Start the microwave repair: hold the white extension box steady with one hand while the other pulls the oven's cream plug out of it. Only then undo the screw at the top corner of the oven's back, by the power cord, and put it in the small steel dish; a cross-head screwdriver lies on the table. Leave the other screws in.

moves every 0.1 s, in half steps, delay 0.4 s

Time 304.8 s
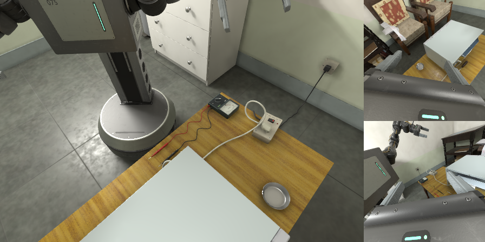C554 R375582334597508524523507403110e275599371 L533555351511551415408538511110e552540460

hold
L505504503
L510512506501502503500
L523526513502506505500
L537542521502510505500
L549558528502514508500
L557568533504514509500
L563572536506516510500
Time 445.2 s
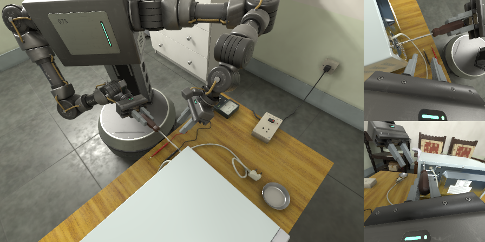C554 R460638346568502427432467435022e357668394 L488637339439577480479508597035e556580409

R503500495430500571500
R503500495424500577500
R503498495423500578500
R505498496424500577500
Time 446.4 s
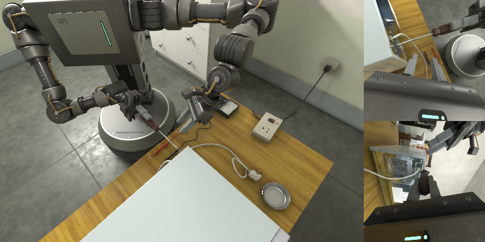C554 R460638345567499426540416538022e357656377 L488637339439577480479508597035e556580409

R504500498424500577500
R504500498424498577500
R502500497424498577500
R504500498425500575500
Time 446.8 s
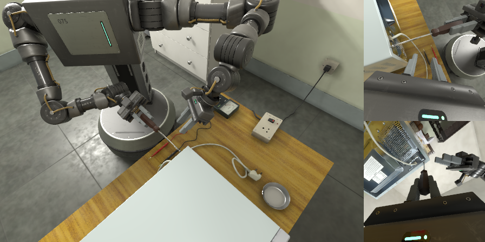C554 R460637345568498427571477567022e357650371 L488637339439577480479508597035e556580409

R505500496424500577500
R505498496424500577500
R505498496425500575500
R505500496440500560500
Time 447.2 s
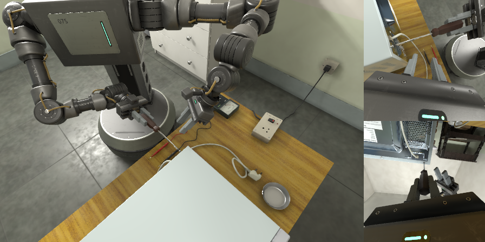C554 R460638345570498428562551559022e358643366 L488637339439577480479508597035e556580409

R505500496468500532500
hold
hold
hold
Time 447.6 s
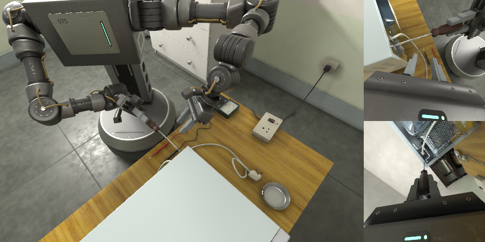C554 R461638346570499429526593525022e359637362 L488637339439577480479508597035e556580409

R495500504
R492500507503498495500e486526513
R494500506529498468500e469568538
R496498502558500439500
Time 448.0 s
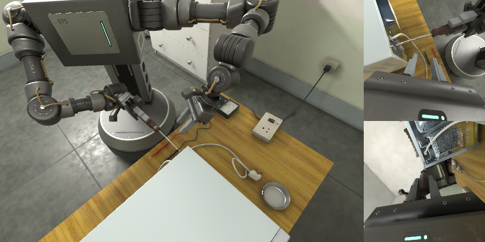C554 R461638346570500429513598513022e360635361 L488637339439577480479508597035e556580409

R497498501574500422500
R497498501577500422500
R497500501577500422500e494540535
R497500501575500421500
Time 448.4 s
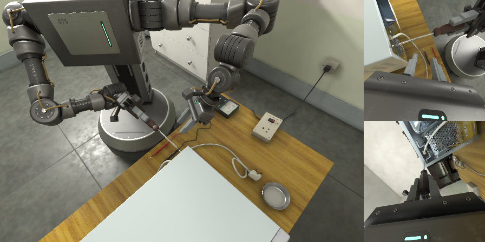C554 R460638346571499429533589532022e356646367 L488637339439577481479508597035e556580409

R500500500577500422500
R500500500576500423500e501534539
R498498499574500422500
R498500499576500419500e504530541
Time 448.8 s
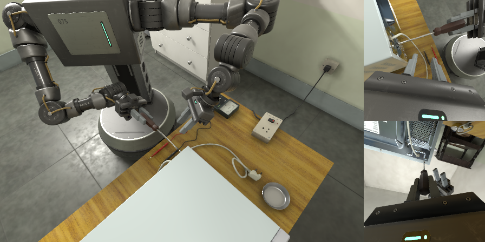C554 R459637347569497428570528566022e354655375 L488637339439577481479508597035e556580409

R500500500578500420500
R499500502577500422500
R499500502574500422500e506526542
R498500499574500422500e505516528
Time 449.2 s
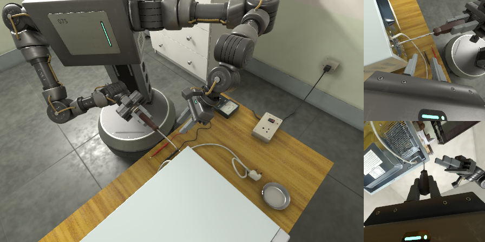C554 R459637346568498426567460563022e355661382 L488637339439577481479508597035e556580409

R500500500575500421500e504504509
R500500500572500426500e502502505
R500500500546500452500
hold
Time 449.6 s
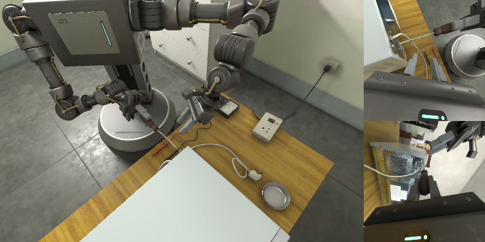C554 R459638346567499426526407524022e356667392 L488637339439577481479508597035e556580409

hold
R500498500500500500500
hold
hold
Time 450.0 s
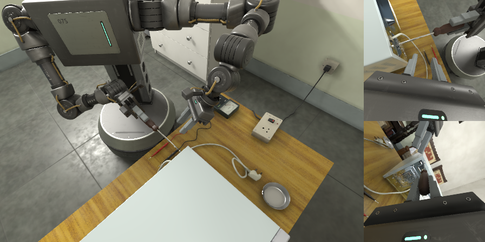C554 R459638346567501426483403484022e357668394 L488637339439577480479508597035e556580409

R499500502
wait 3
R501500498
Re500494488
R502498497
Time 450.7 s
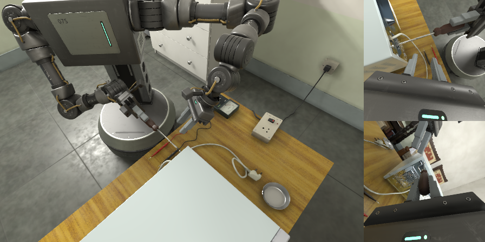C554 R459638346567501426483403484022e357668395 L488637339439577481479508597035e556580409

R502500497
hold
R503498499
R503498499492500509500
R501498498477500524500
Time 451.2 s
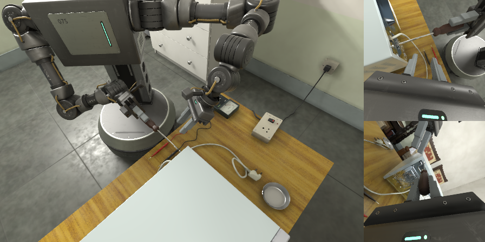C554 R460638346567501425483403484022e357667393 L488637339439577481479508597035e556580409

R501500498458500541500
R502500497441498559500e493476459
R502498497433500570500
R502498497431500573500e497468452
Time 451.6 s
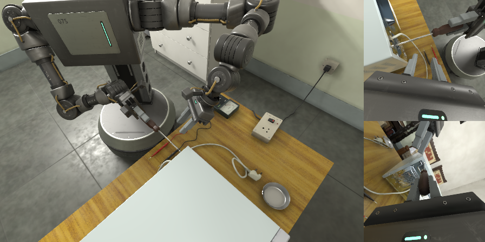C554 R460638346567501425488401488022e358667393 L488637339439577480479508597035e556580409

R504498498428500574500
R504500498428500574500
R504498498428500574500e498462455
R504498498427498576500
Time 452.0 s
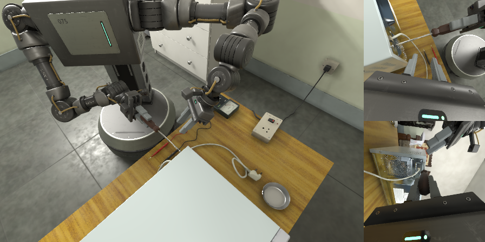C554 R460638345567499426537414534022e357661384 L488637339439577480479508597035e556580409

R505498496427498576500e500456456
R505500496425500575500
R504500498425500575500e507454460
R505500496426500573500
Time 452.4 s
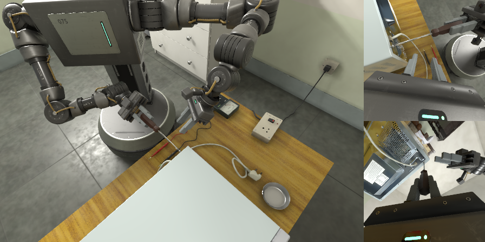C554 R460638345568498426568462563022e356656378 L488637339439577480479508597035e556580409

R505498496428500574500
R505498496428500574500e510452466
R505500496425500575500
R505500496425500575500e515448469
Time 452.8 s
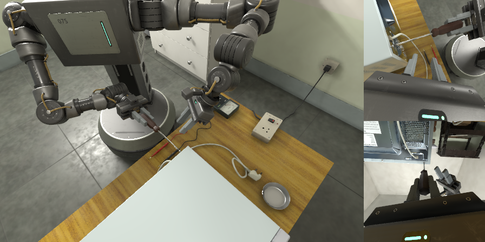C554 R460638345569497428568536564022e357648370 L488637339439577480479508597035e556580409

R505500496441500559500
R505498496469500531500
hold
hold
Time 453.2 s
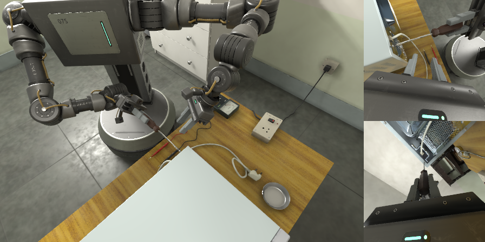C554 R461638346570499429532590530022e358639363 L488637339439577480479508597035e556580409

hold
R496500502
R493498508505500496500e489526512
R496498507532500468500e472568537
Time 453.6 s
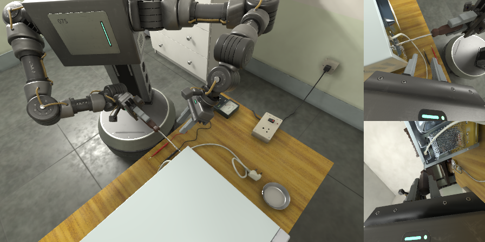C554 R461638346571499429513598512022e360635361 L488637339439577480479508597035e556580409

R496498502558500439500e471576548
R497500501571500423500
R497500501575500421500
R500500500578498420500e493540533
R500498500577498422500
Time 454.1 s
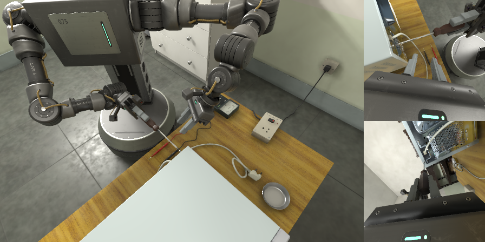C554 R460638346571500429521595521022e358641364 L488637339439577481479508597035e556580409

R498498499576500423500e498534536
R497500501574500422500
R499500502575500421500e502534540
R498500499577500422500
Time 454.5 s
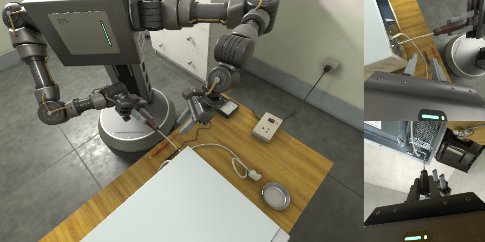C554 R460638347570497428564546561022e355652373 L488637339439577481479508597035e556580409

R498498499577500422500
R500500500577500422500e505528544
R499500502575500421500
R500500500575500421500e507520536
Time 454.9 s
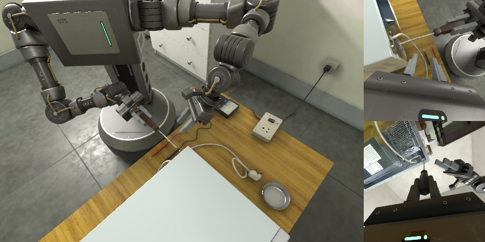C554 R459638347568497427569470566022e355660381 L488637339439577481479508597035e556580409

R499500502577500422500e505510516
R500498500571500428500e502500501
R500500500545500454500
hold
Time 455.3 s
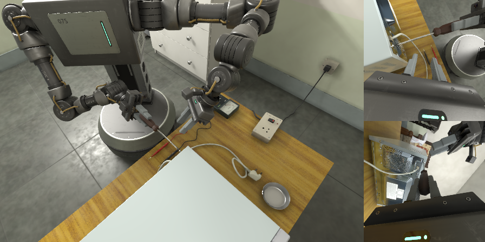C554 R459638346567499426532410530022e356666391 L488637339439577480479508597035e556580409

R499500502502500497500
hold
hold
R501500498
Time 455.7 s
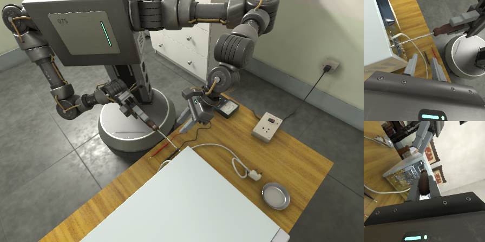C554 R459638346567501426485402485022e357667393 L488637339439577480479508597035e556580409

hold
R502498497
hold
R501500498
R503500499
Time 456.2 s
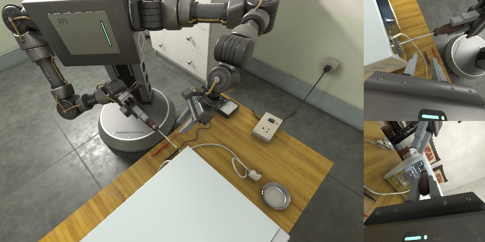C554 R459638346567501426483403484022e357668394 L488637339439577481479508597035e556580409

R503500499491500508500
R501498498477500524500
R501498498460500542500
R502498497443500560500
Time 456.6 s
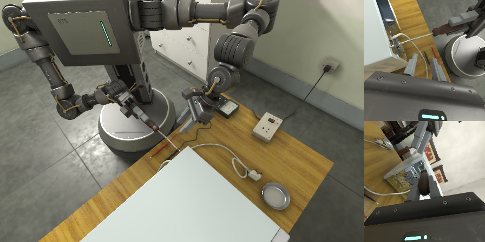C554 R460638346567501426483403484022e357667393 L488637339439577481479508597035e556580409

R502500497433500570500
R502500497428498574500
R502500497427498576500
R504498498427500576500
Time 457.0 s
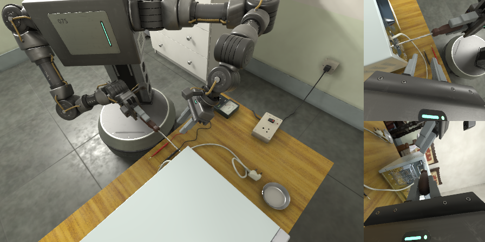C554 R460638345567500425500400500022e357666391 L488637339439577480479508597035e556580409

R504498498428500574500
R504500498428500574500
R505500496428500574500
R505500496427500576500
